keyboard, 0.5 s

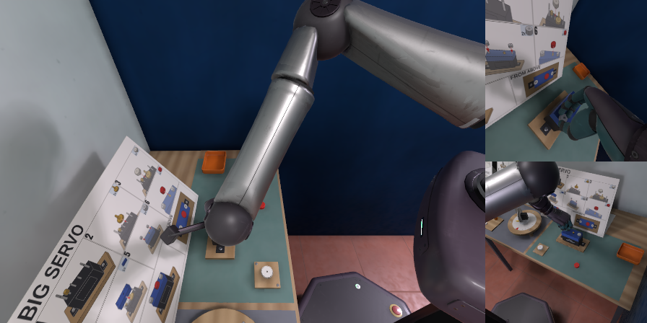R -78 525 301, 0 100 0, -29 0 96, 8, tips 15 34 124, 24 56 125, 6 59 124, -10 43 56, -22 41 51. Base. Camera 616, -2 69 73, 100 3 0

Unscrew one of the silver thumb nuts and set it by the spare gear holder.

> s1 q62 x8
